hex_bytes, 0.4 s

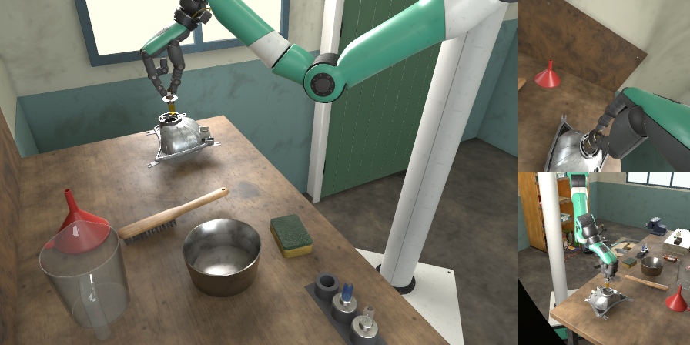R -246 375 949, 2 100 -3, -98 1 -21, 0, tips 20 42 152, 33 66 155, 9 56 80. Camera 582, 0 56 83, 100 0 0

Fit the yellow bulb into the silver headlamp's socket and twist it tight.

7D28338027F37C67F4FFF82180E7F98087E87EE8007FE7F4
